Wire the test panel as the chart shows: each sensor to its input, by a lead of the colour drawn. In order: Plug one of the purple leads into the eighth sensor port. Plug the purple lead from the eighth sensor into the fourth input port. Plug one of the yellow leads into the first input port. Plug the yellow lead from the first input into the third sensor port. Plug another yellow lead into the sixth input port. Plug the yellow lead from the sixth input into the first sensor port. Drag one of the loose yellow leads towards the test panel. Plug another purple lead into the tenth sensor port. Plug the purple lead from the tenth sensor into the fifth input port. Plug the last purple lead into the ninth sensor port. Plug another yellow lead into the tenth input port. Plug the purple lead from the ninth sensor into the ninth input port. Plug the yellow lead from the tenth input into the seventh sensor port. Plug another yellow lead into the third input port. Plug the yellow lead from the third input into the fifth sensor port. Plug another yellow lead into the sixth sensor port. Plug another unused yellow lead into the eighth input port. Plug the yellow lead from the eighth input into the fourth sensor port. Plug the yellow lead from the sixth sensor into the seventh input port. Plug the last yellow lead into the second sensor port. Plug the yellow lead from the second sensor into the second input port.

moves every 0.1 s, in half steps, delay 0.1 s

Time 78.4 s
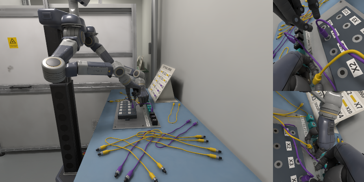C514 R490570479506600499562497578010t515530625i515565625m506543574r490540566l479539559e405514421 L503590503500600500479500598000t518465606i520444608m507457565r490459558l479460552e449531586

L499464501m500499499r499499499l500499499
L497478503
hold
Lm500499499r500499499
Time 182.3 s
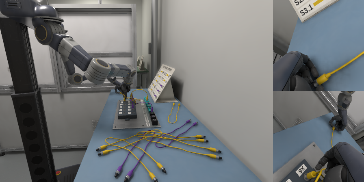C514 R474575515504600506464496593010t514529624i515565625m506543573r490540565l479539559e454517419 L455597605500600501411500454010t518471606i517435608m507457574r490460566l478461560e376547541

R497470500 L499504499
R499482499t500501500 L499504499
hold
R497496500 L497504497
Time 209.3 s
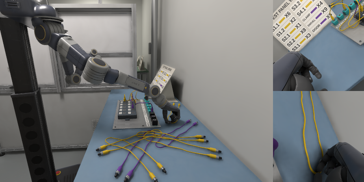C514 R546597448513597478586500552000t517537606i519554608m506543575r490540567l478539560e453515414 L428552589500600500400500506013t515473625i515434625m506456575r490460566l478461559e371548543

Rt500504500i500496500
hold
Rt500500499i500496499
Rt501502498i501498498m500500499r500500499l501500499
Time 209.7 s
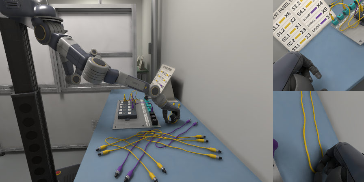C514 R546596448513597478586500552000t517538607i519553608m506543575r490540567l478539560e453515414 L428552589500600500400500506013t515473625i515434625m506456575r490460566l478461559e371548543

Rt501506497i501495497m500500497r500500497l501500498
R494504498t501509496i501493496l501500497
R489494488t501509496m500500497r500500497
R487484478m500500497r500500497l501500497
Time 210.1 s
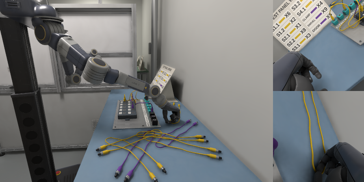C514 R546597447513597478586500552000t518539606i519552607m507543572r490540564l479539558e453515414 L428552589500600500400500506013t515473625i515434625m506456575r490460566l478461559e371548543

R487482472t501507496m500500497r500500497
R485490471t500504498i501496498m500500497r500500497l500500498
R485494471m500500497r500500497l500500498
R487496472m500500497r500501498l500501498
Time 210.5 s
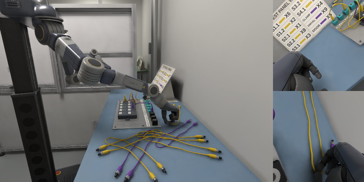C514 R543594441513597478586500552000t518539607i519552608m507543568r490540560l479539555e450515408 L428552588500600500400500506013t515473625i515434625m506456575r490460566l478461559e371548543

R487498472
R487500472m500501498l500501499
R487500472r499501499
R487502472
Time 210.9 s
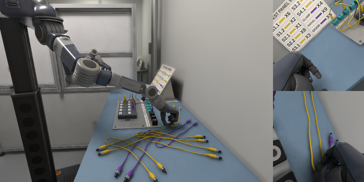C514 R541594435513597478586500552000t518539607i519552608m507544565r490541559l479540553e446516404 L428552589500600500400500506013t515473625i515434625m506456575r490460566l478461559e371548543

R487508472r500501499e492500488
R487512478e494500492
R492500488
R496486496t500503498i500497498m500500501
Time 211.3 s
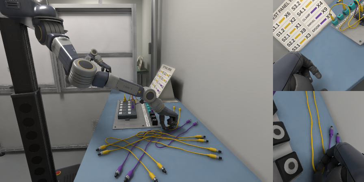C514 R539596430513597478586500552000t518539607i519552608m507545565r490542558l479541553e444516401 L428552588500600500400500506013t515473625i515434625m506456575r490460566l478461559e371548544

R497486500t499497501i499504501m500499503r500500502l500500501
Rt498485503i497518503m500500502r500498503l501498503
Rt498476503i497523503m500499507r500499506l500499505
Rt498479502i497522501l500499503
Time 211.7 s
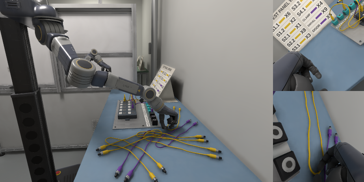C514 R539595429513597478586500552009t516530609i517563610m507544567r490540560l479539555e443516400 L428552589500600500400500506013t515473625i515434625m506456575r490460566l478461559e371548544

Rt499488500m499500506r500500504l500499502
Rl500500502
Rr500500502
R497496500
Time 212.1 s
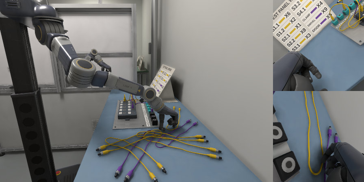C514 R539595429513597478586500552033t515514610i515580611m506544574r490540565l478539558e443516400 L428552589500600500400500506013t515473625i515434625m506456575r490460566l478461559e371548544

R497490500l501500501
R499484501
R499474501
R497466500t501504497i501496497
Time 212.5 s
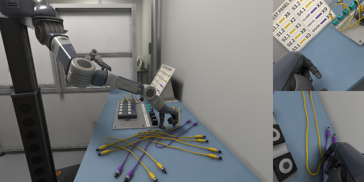C514 R539592430513597478586500552033t515514610i515580611m506544574r490540566l479539559e443515399 L428552589500600500400500506013t515473625i515434625m506456575r490460566l478461559e371548544

R497462500i501495497
R497464500t501508497i501492498
R497472500t501511499i501492500
R497480500t500502499i500498499m500500499r500500499
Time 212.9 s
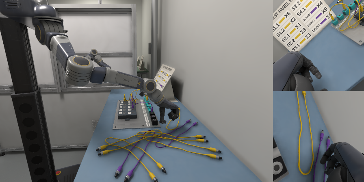C514 R539585429513597478586500552023t516520606i516573608m506544574r490540566l479539559e442513396 L428552589500600500400500506013t515473625i515434625m506456575r490460566l478461559e371548544

Rt500499500i500497500m501500500r499500500
Rt500499500i500496500
hold
Rt501504500
